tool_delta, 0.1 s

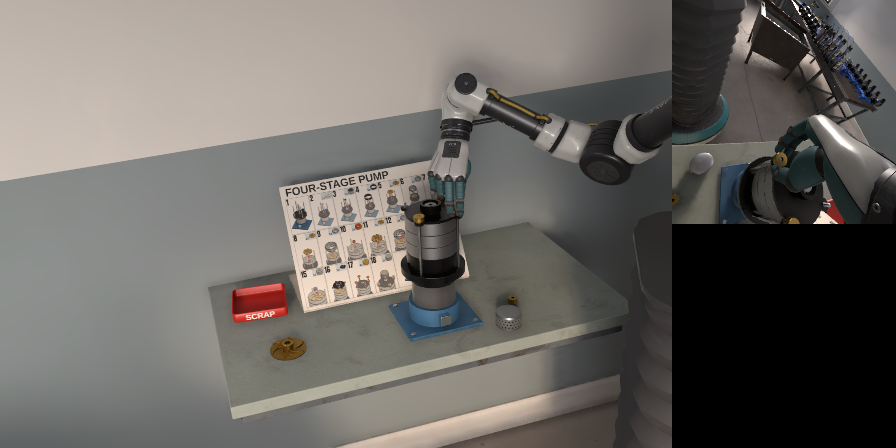R 196 600 1308, 0 100 1, -35 0 -94, 16, tips 16 29 124, 24 60 125, 7 61 126, -10 43 56, -22 42 51. Base. Camera 880, -4 43 90, 100 9 0

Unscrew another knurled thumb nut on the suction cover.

R499500500500500511510t500494500i500508500m500508500r500499501l500500501 B500500500
